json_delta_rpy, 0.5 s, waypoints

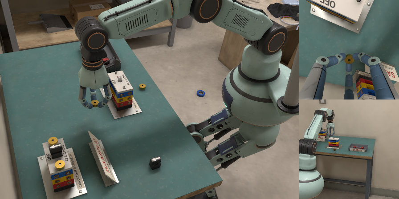R 585 272 93, 0 0 -100, -23 97 0, 19, tips 0 -18 146, 15 9 147, -15 8 146. Camera 505 1014 796, -9 -73 -68, -100 5 9

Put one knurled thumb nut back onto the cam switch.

{"arm": {"position": {"x": -51.6, "y": -39.4, "z": 41.3}, "rotation": {"roll": -0.1, "pitch": 0.1, "yaw": 43.6}, "grip": 0.03, "thumb": {"thumb_x": 0.0, "thumb_y": 8.5, "thumb_z": -3.6}, "index": {"index_x": -11.0, "index_y": -8.0, "index_z": -6.0}, "middle": {"middle_x": 10.6, "middle_y": -5.3, "middle_z": -5.0}}}
